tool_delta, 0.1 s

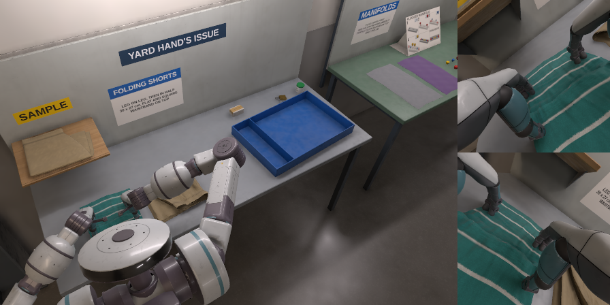R -453 1487 978, -2 100 0, -58 -1 81, 85, tips 21 5 153, 30 110 155, 6 110 154. L -622 1487 883, 1 100 1, 42 1 -91, 83, tips 21 -6 153, 30 -110 155, 5 -110 154. Base. Camera 2328, 2 73 68, 100 -2 0

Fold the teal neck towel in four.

R500499505501500499501t500500500i500501500m500501500 L500500504499500500501t500500500i500500500m500500500 B500500500
